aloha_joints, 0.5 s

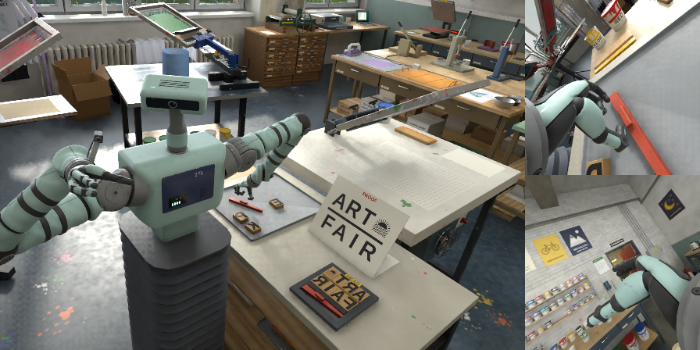R joints 30 82 29 132 65 -83 147, 394 -346 678, 88 48 3, 44 -82 35, 81, tips 13 -10 103, 18 89 104, 3 90 105. L joints -11 105 -104 123 -132 16 46, -204 450 45, 0 0 -100, 94 33 0, 31, tips 13 -9 91, 13 -69 91, 5 -36 62. Torso joints 363. Base. Camera 1043 -560 1083, -65 58 -49, 63 77 9
[-0.186, 1.839, -1.812, 2.154, -2.306, 0.286, 0.803, 0.39, 0.013, -0.009, 0.091, 0.013, -0.069, 0.091, 0.005, -0.036, 0.062, 0.516, 1.428, 0.515, 2.312, 1.135, -1.443, 2.572, 1.00, 0.013, -0.010, 0.103, 0.018, 0.089, 0.104, 0.003, 0.090, 0.105, 0.363, 0.000, 0.000, 0.000]

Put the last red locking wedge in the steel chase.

[-0.171, 1.746, -1.799, 2.074, -2.249, 0.308, 0.769, 0.28, 0.014, -0.017, 0.091, 0.014, -0.061, 0.091, 0.005, -0.036, 0.062, 0.516, 1.428, 0.515, 2.312, 1.135, -1.443, 2.571, 1.00, 0.013, -0.010, 0.103, 0.018, 0.089, 0.104, 0.003, 0.090, 0.105, 0.363, 0.000, 0.000, 0.000]
